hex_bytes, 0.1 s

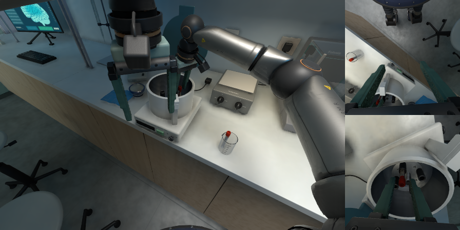R 30 334 499, -11 98 18, -84 0 -55, 32. L -48 207 223, 0 100 0, -97 0 -26, 80. Camera 514, 0 70 71, 100 0 0

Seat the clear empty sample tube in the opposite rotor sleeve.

8117F2751800800800993800800800800800800000
